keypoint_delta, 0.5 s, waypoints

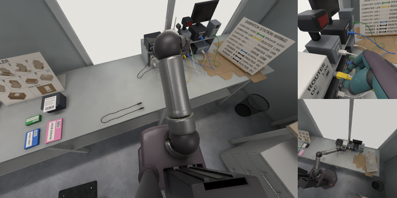R 251 548 796, -21 75 63, 95 0 30, 4, tips 17 33 124, 16 58 126, 7 45 63, -11 44 56, -22 42 50. Base. Head -6 61. Camera 751, 0 87 49, 100 0 0

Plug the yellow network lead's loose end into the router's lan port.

R483493517522512492514510489t501510497i501489497m500500500r500500500l501499500 B500500500
